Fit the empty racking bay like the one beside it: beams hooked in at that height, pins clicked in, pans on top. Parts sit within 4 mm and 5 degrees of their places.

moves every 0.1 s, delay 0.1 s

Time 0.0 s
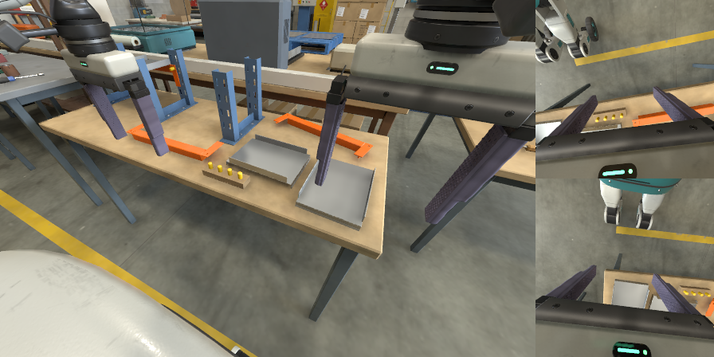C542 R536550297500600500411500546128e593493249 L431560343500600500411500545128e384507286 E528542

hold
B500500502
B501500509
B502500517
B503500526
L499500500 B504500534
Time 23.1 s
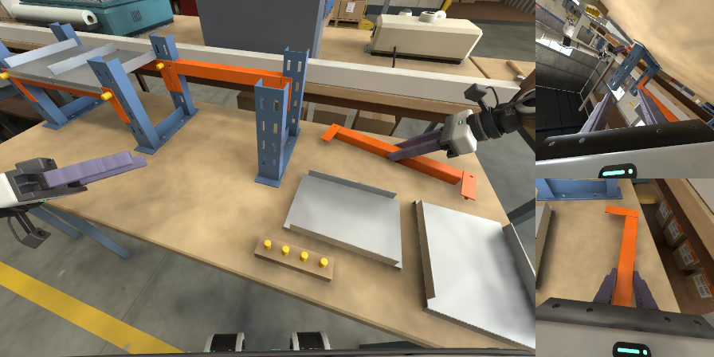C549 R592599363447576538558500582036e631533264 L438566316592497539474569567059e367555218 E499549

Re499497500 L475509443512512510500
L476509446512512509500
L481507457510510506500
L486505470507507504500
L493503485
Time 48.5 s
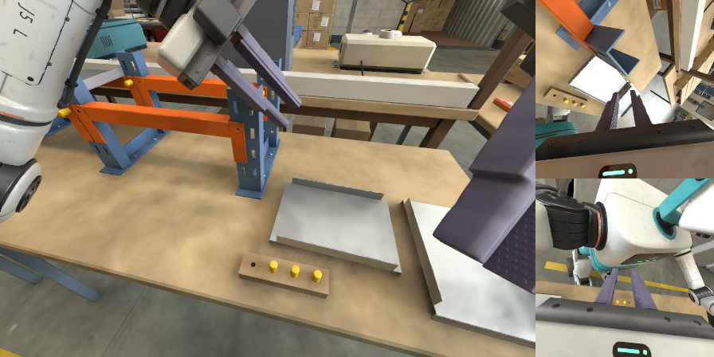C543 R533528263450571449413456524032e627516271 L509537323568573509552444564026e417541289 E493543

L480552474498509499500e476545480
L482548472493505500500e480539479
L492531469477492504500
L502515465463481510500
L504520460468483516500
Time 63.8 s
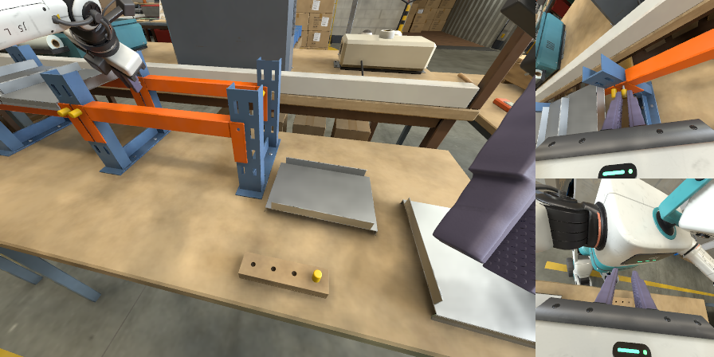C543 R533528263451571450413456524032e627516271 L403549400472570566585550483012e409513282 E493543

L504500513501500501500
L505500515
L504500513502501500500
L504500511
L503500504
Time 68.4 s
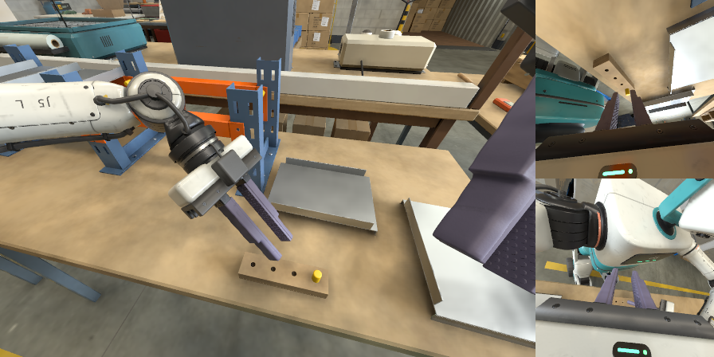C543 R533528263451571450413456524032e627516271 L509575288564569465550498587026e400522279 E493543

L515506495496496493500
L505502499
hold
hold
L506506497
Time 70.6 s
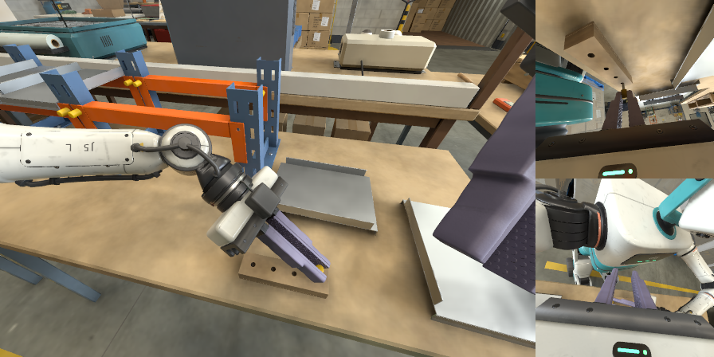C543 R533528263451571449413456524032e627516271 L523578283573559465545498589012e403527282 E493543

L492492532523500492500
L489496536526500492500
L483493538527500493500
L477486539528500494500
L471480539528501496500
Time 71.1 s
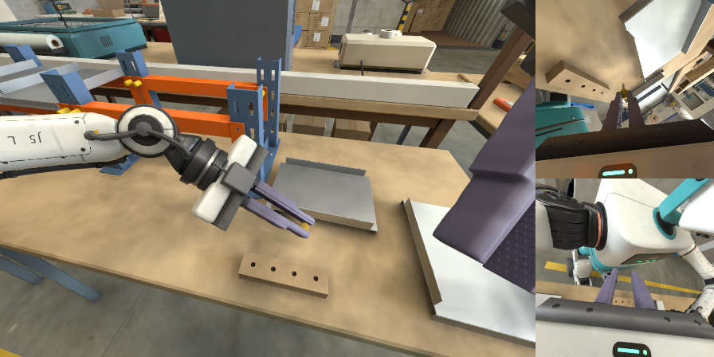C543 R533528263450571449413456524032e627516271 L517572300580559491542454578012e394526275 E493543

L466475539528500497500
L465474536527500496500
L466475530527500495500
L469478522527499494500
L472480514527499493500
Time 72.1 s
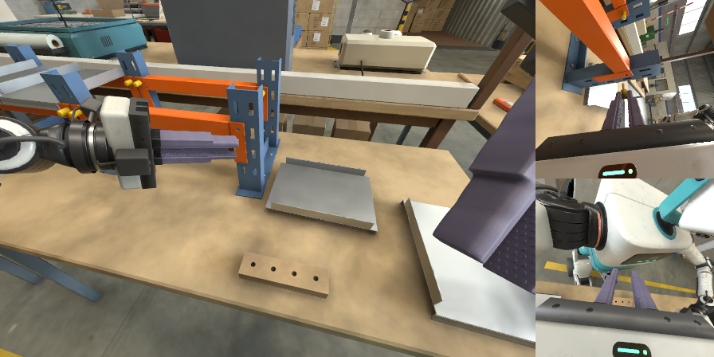C543 R533528263450571449413456524032e627516271 L486550325588524540526403500012e372541247 E493543

hold
hold
hold
L502499504500499500500
L503499509
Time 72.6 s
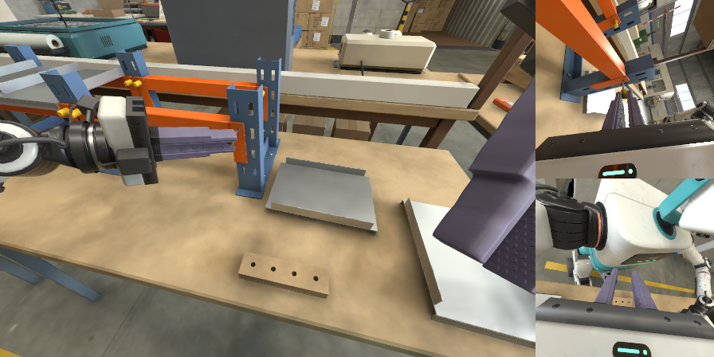C543 R533528263451571449413456524032e627516271 L486548328588521543525403494012e372543247 E493543

L503500511500499500500
L502501510
L502499511
L502499513
L502499513
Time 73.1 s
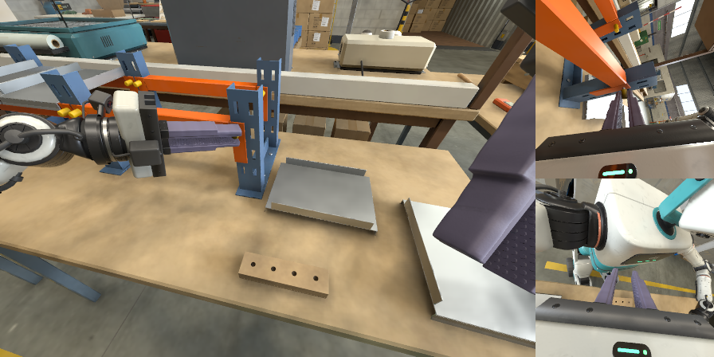C543 R533528263451571450413456524032e627516271 L487548332588521543526404495012e374543251 E493543

L503499516
L502499513501498499500
L502499512
L500499505
L499499498
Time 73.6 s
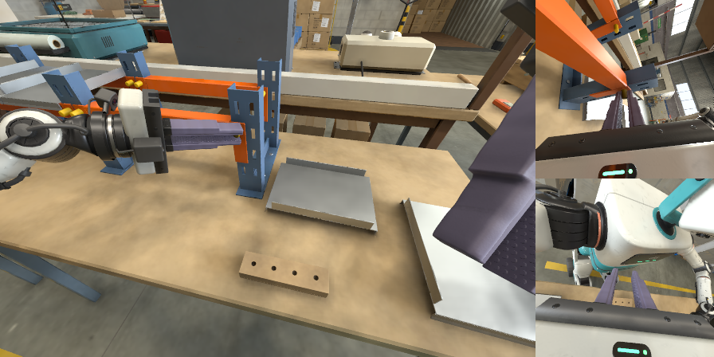C542 R533528263451571450413456524032e627516271 L487548334588521542526404495012e375544253 E493543

L499499497
L499499497
hold
hold
L501499501
L502499502500501500510
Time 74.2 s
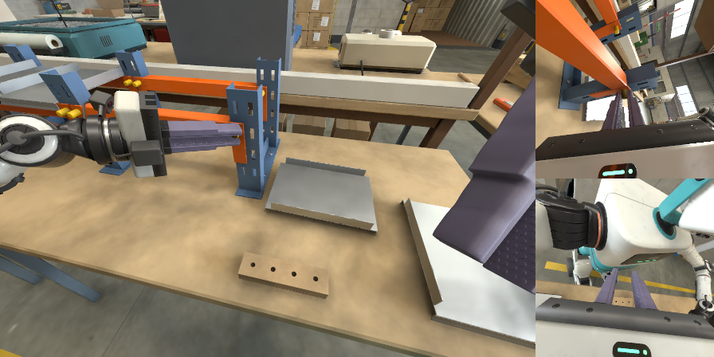C543 R533528263451571449413456524032e627516271 L487548333587521544525403495012e374543251 E493543

L501499502
L501500501500500499500
hold
L500501499
L494499493
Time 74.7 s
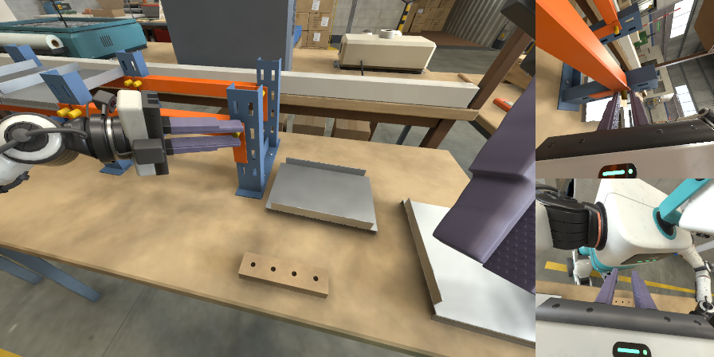C543 R533528263451571449413456524032e627516271 L487548334588520543525403495022e375543252 E493543

L488497486
L486497478
L487498473
L492499476
L498499482
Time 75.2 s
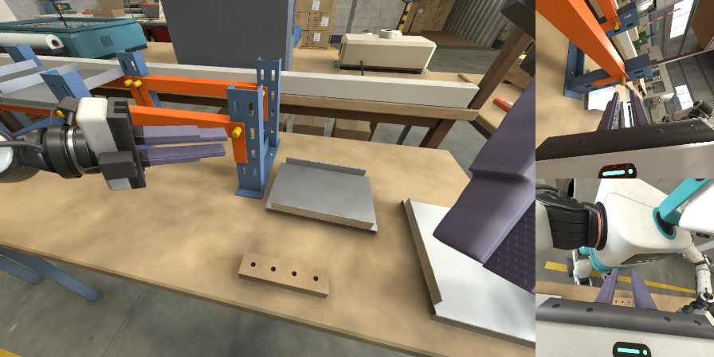C543 R533528263451571449413456524032e627516271 L481547323588520544525403495022e370543242 E493543

L500500490
hold
hold
hold
R500499500 L501498500
R500494500e500495501 L500494500e500492500
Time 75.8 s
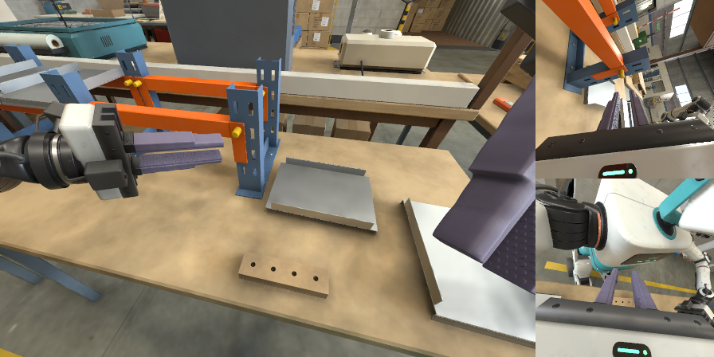C543 R533528263451571449413456524032e627516271 L481547320588520543525403495022e369542238 E493543

R500487500e500488501 L500488500e500485500
R500482500e500482500 L500482500e500480500
R500478500e499479501 L500477500e500479500
R500474500e499477501 L500474500e500478500
R500477500e499478501 L500477500e500478500
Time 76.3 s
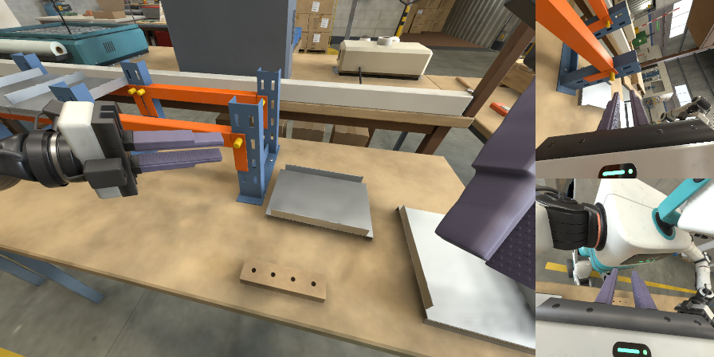C543 R533527263451571450413456524032e627516271 L481546320588520543525403495022e369541238 E493543

R500479500e500479500 L500479500e500479500
R500479500e500479500 L500479500e500479500
R500479500e500479500 L500480500e500479500
R500479500e500479500 L500479500e500479500
R500480500e500479500 L500479500e500479500
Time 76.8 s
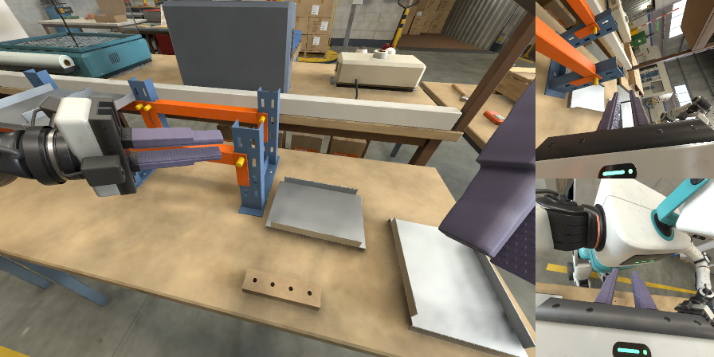C543 R533527263451571449413456524032e627516272 L481546320588520543525403495022e369541238 E493543

R500478500e500478500 L500478500e500478500
R500478500e500478500 L500478500e500478500
R500479500e500478500 L500479500e500478500
R500481500e501479499 L500481500e500479500
R500484500e502481498 L500484500e500481499
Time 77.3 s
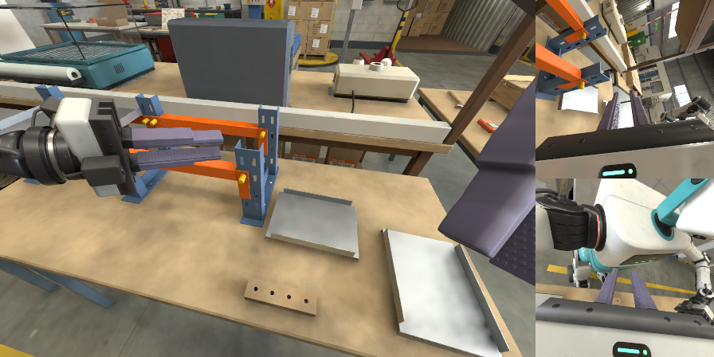C543 R533527263451571449413456524032e627516272 L481546320588520543525403495022e369541238 E493543

R500490500e501487499 L500490499e500487499
hold
hold
hold
hold
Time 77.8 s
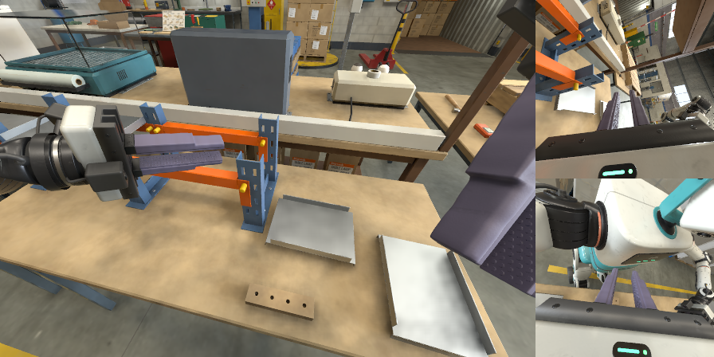C543 R533529263451571449413456524032e627516271 L481548319588520543525403495022e369542238 E493543

hold
L508507500505504502510
L518516498510508505500
L526523497514512508500
L531527497516515510500
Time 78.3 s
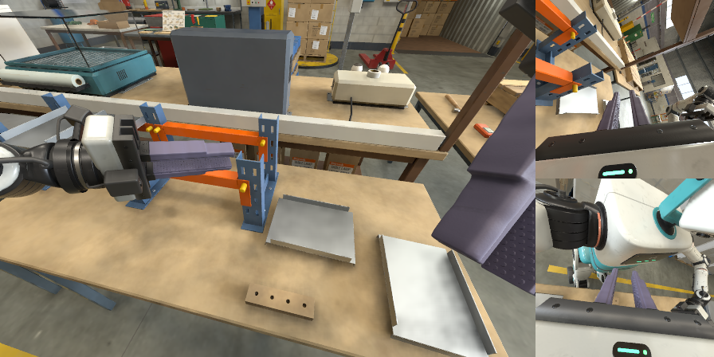C543 R533528263451571450413456524032e627516271 L487552319590521538529406483026e370544241 E493543

L533527499515519514500
L534525501514521519500
L539526501514522522500
L545529500516521522500
L543534495518520521500
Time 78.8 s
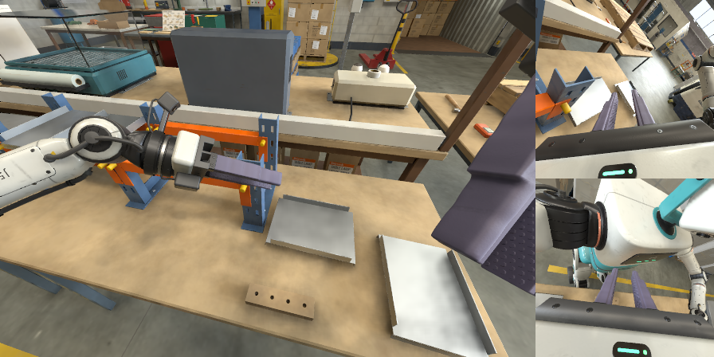C543 R533528263451571450413456524032e627516271 L507567319589544511542429444032e384548265 E493543

L538539488519519519500
L531542481519517517500
L524545477519517515500
L519548476519518515500e528493516
L515549479519521516500e535492517
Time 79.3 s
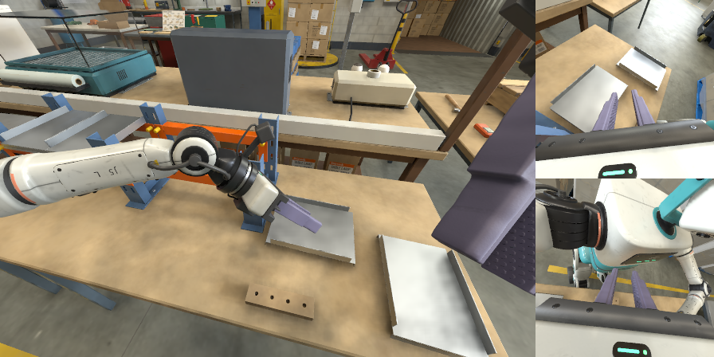C543 R533528263451571449413456524032e627516271 L525591310571570502533469411032e405544283 E493543

L507547494518530521500
L498544512517537525500
L493530520511533522500
L490514520506524515500
L493505513503513508500
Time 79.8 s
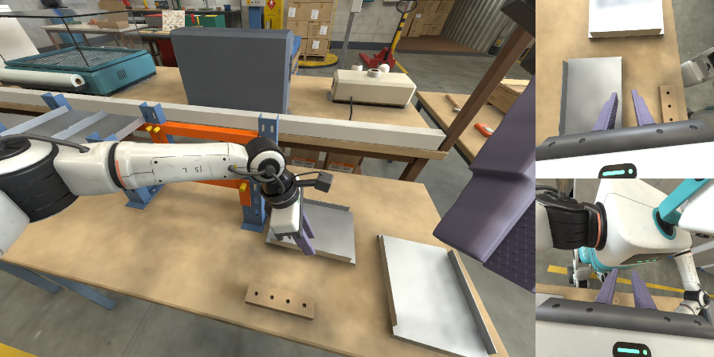C543 R533528263451571449413456524032e627516271 L526612313538592493483500401032e428540292 E493543

hold
hold
L499499500
L500501500
L504510499
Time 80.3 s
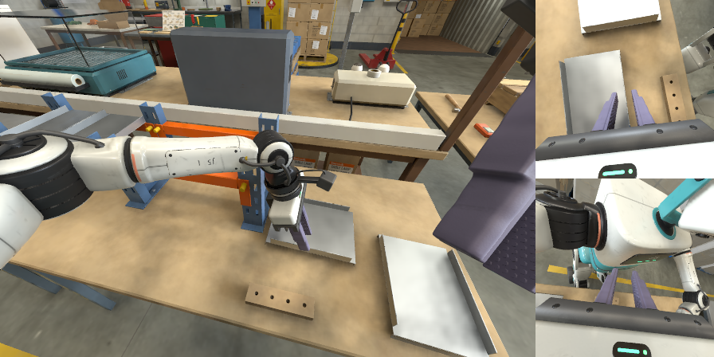C543 R533528263451571449413456524032e627516271 L525613315533594492476500403032e433539293 E493543

L509521497
L509523497
L508520498500500500468
L504512499
hold
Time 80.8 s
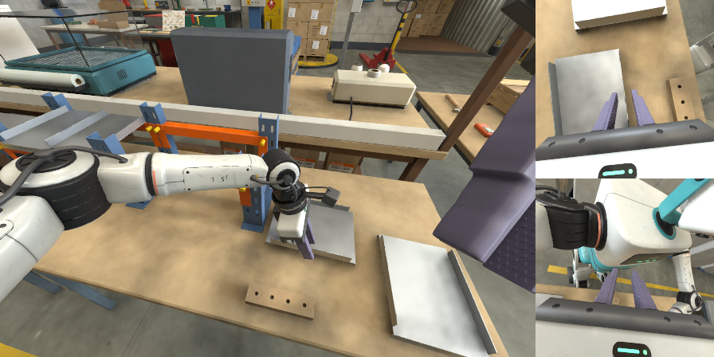C543 R533528263451571449413456524032e627516271 L529623314533594492476500403032e437545293 E493543

L500500500
hold
hold
L500498500
L501486501500499500500
L502470502
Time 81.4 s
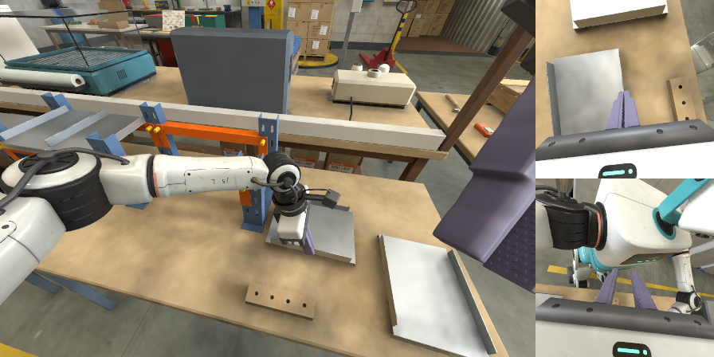C543 R533528263451571449413456524032e627516271 L528622314533594491476500403002e437545293 E493543

L506456504501498498500
L508448506501496497500
L511445510502493497500
L514446511502492496500
L515447511501492496500
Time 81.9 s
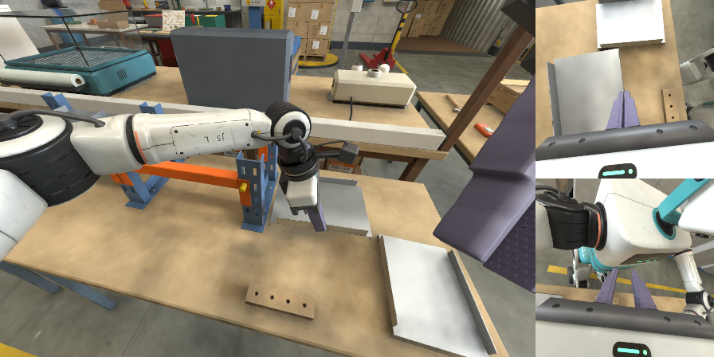C543 R533528263451571449413456524032e627516271 L533597317536593495485500401002e438534293 E493543

L514447512501492496500
L513447513502491496500
L510447514503490497500
L504448518503487498500
L495450521503484499500
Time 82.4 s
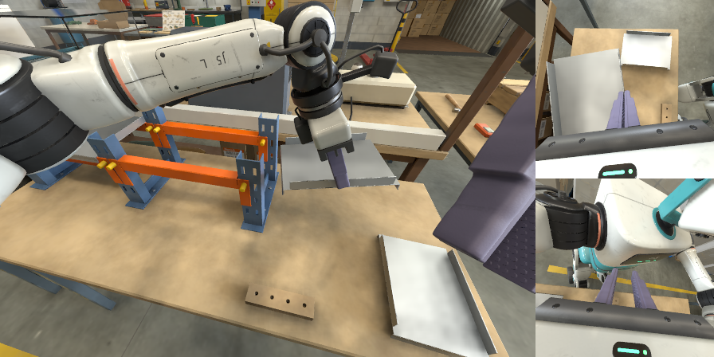C543 R533528263451571449413456524032e627516271 L539568324542591503503502400002e443520292 E493543

L481458527503480501500
L468467530504477503500
L457480531504476505500
L452491529504477506500e481482492
L449500527503478507500e481487493
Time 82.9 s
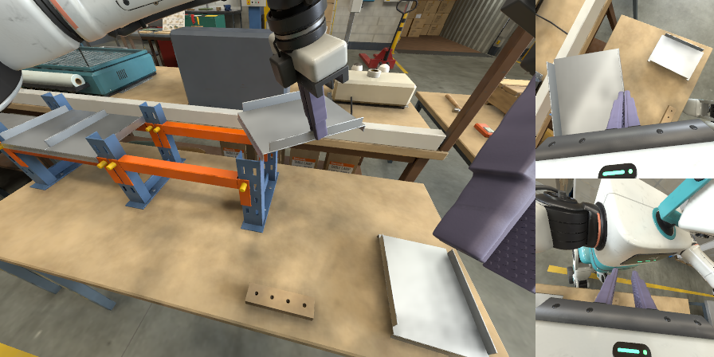C543 R533528263451571449413456524032e627516271 L523551339531592522543507410002e440506287 E493543

L448503526503479506500e482491495
L448504525502479505500
L448503525501479504500
L449503525501479502500
L451502526500479499500
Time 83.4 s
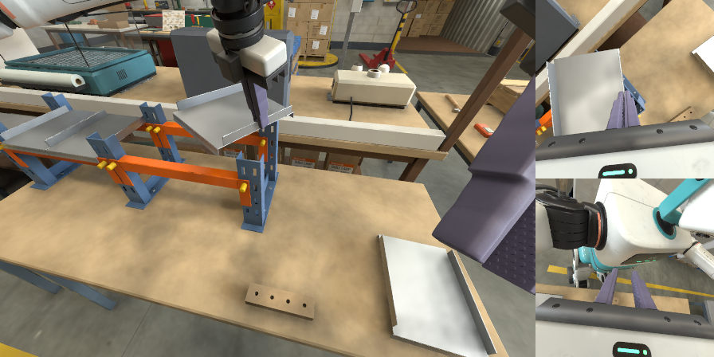C543 R533528263451571449413456524032e627516271 L494553353511594533575513436002e430503284 E493543

L453502525499479495500
L454502525499479491500
L454505525499480490500
L455508524499483491500
L457517521499487496500
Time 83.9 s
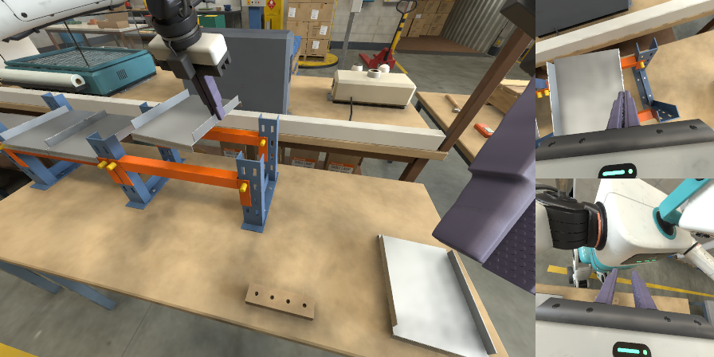C543 R533528263451571450413456524032e627516271 L468556366513593533595498470002e419507283 E493543

L458524517500492501500
L465524513500496505500
L475519508500499506500
L488511504
L496503501
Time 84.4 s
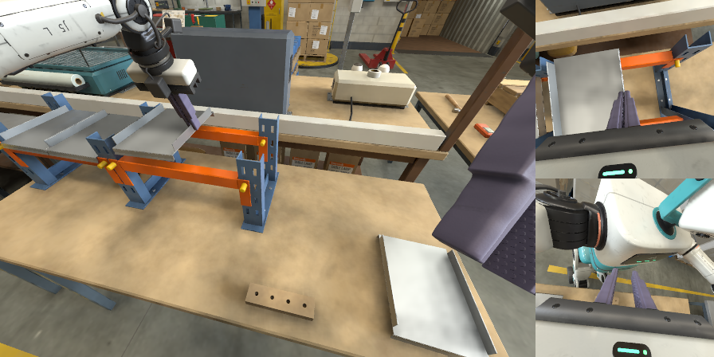C543 R533528263451571449413456524032e627516271 L450568374508594533598499480002e413515284 E493543

L499498499
hold
L499498500500500502500
L495503501501500503500
L490508502501500504500
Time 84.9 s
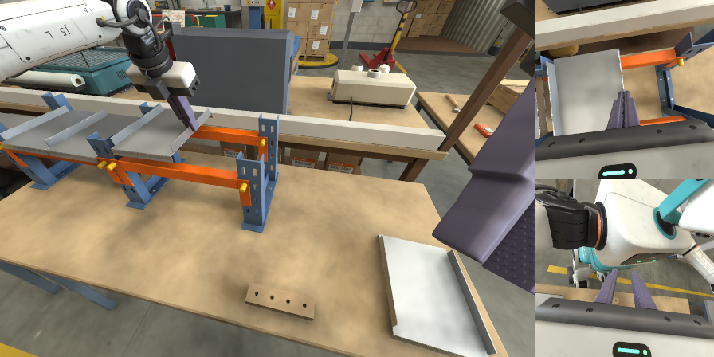C543 R533528263451571449413456524032e627516271 L449568374507594533598500480002e413515284 E493543

L490513501
L495514500
L499514500
L500512500
L500510500
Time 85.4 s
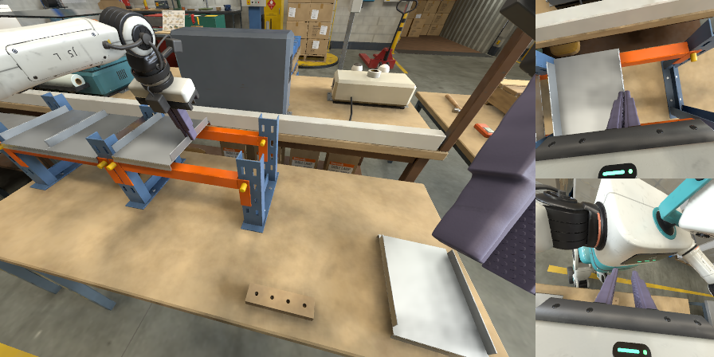C543 R533528263451571449413456524032e627516271 L446576374505594534598502480002e411518284 E493543

L499508500
L499504499
hold
hold
L500499500
R501501501 L500500500500500500516
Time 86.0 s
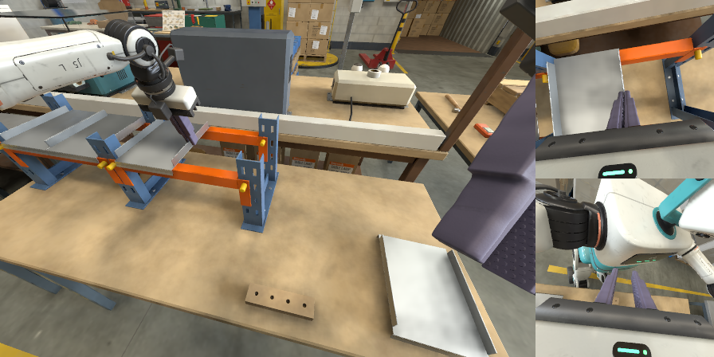C543 R533528263451571449413456524032e627516271 L445579374505594534598502480002e410520284 E493543

R503510509503501500500
R506520518506502501500 L499499499500499502500
R510532526506502501500
R514542531505503500500 L499498500
R517547530501504498500 L500500500500500501500
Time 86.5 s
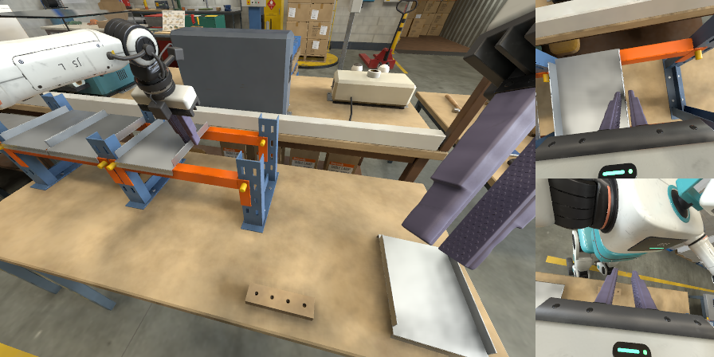C543 R536539272448573456414454523032e629521269 L445579374504594534598503481018e410520284 E493543

R520548527498504496500
R523548525497504492500e504510495
R526548524497505489500e501506499 L500498500
R526548523497504488500e500505502 L500487498
R526548524498502490500 L499473496
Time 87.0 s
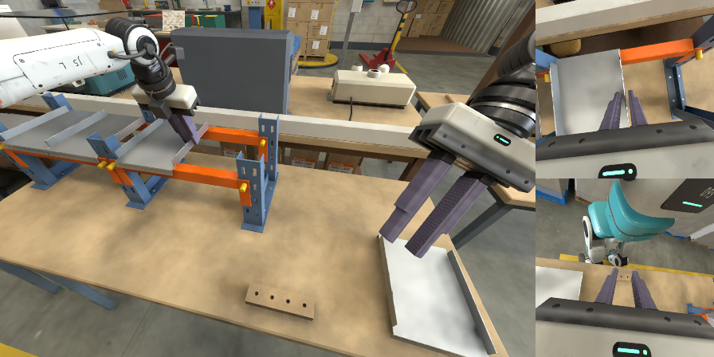C543 R548566287454578456412466532032e633529266 L445578374503594534598503481018e410519284 E493543

R525547525498501492500 L493463488501499501500e493478490
R524548524498500493500 L486460478501498502500
R524548522498499493500 L475470466501497503500
R524548521496498493500 L467483458502497502500
R525548517494496492500 L463490453502499501500
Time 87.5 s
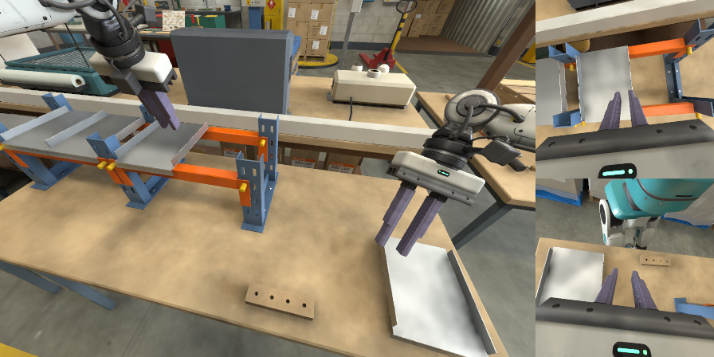C543 R562593300466580451408481533032e630533271 L437560362499593536598507484018e402509276 E493543

R527547512492494490500 L464491451
R523537507492493490500e482507525 L466489451499501499500
R517526503494494492500e484505520 L469489453498502498500
R509513501497496496500 L475490460496503497500
R503504500 L484492470495503497500
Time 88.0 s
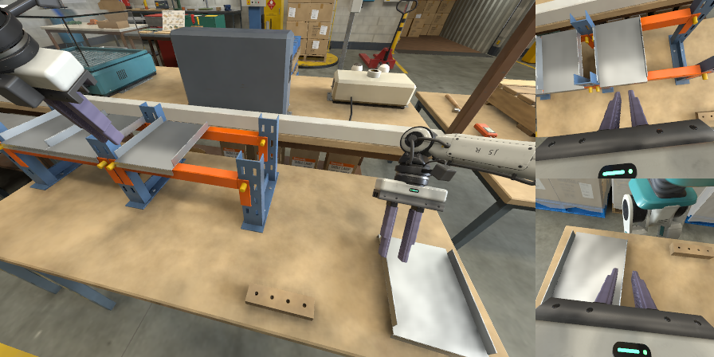C543 R574613305484576438403499525032e621538284 L419554336501593537598506483018e380510252 E493543

L492496484
hold
hold
L500500500
R499501499
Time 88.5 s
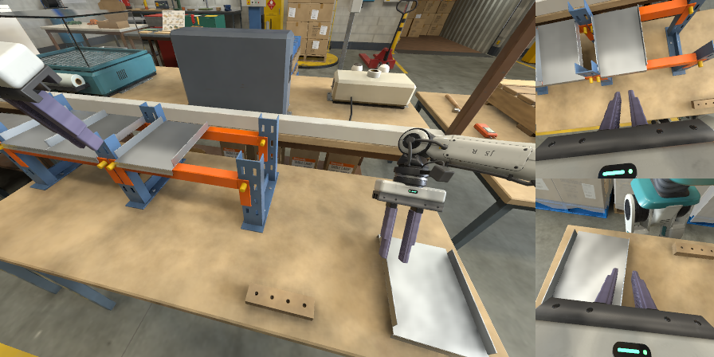C543 R574614305484577438403500524032e620538285 L416553330504594534598503480018e376512246 E493543

R497509494500501499500
R495518487
R495520485
R496517487500500500468
R498510492
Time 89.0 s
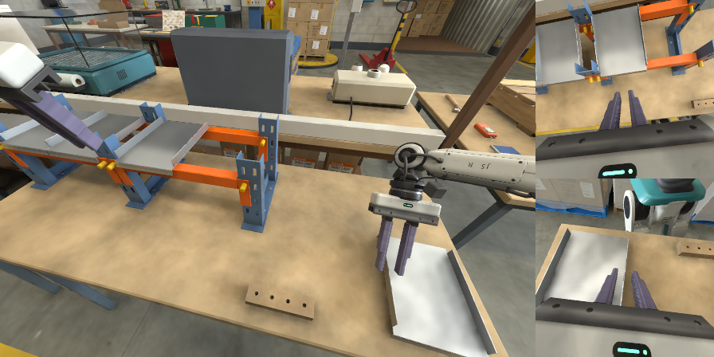C543 R572621300485577438403501525032e621541284 L416553330504594534598503481018e376512246 E493543

R499503497
hold
hold
hold
R500498500
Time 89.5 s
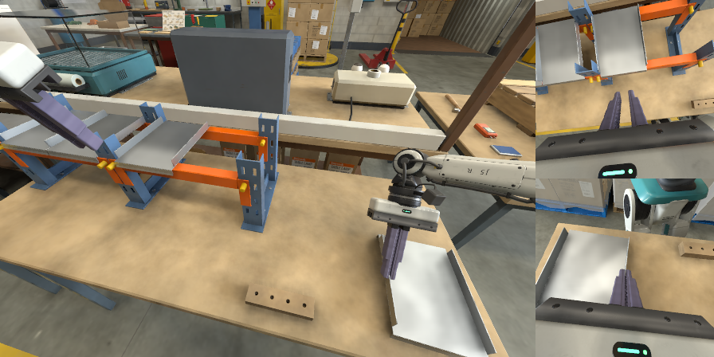C543 R572622298484577438403500525002e622541283 L416553330504594534598503481018e376512246 E493543

R499486501500501500500
R498470503500504499500
R495458507500511498500
R492452512499517496500e506483492 Le500500500
R489454516498522496500e504484494
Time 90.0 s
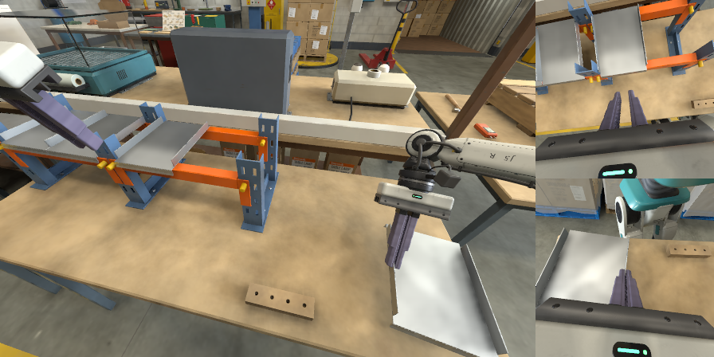C543 R570609300478577441407501536002e624538280 L416553330504594534598503481018e376512246 E493543

R488459518498525496500e504489494
R487463518498525496500e504489493
R486464519498525496500
R483466520498526496500
R481468520499526497500 L500500500
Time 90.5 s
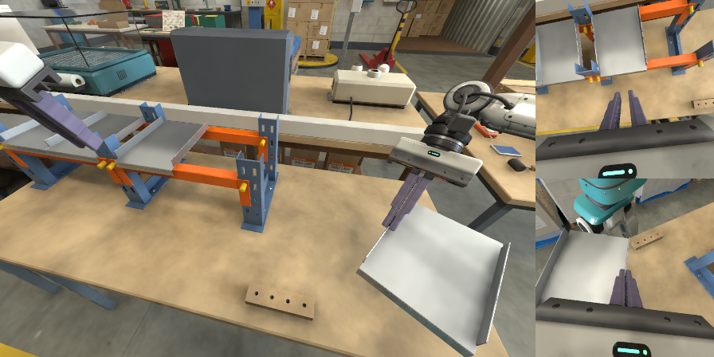C543 R563587311457578455435508575002e627531276 L416553330504594534598503481018e376512246 E493543

R479469520499526498500
R478470521499526499500
R476471522499526499500
R475472522499525499500
R473474522499525500500
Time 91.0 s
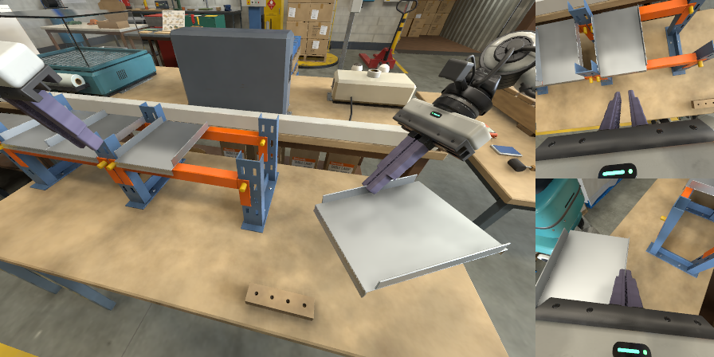C543 R550571322443580481480509598002e629528272 L416553330504594534598503481018e376512246 E493543

R472474522499526500500
R472475522500526501500e495484503
R472476522500526501500e493482505
R472478522500526501500
R471480522500525501500
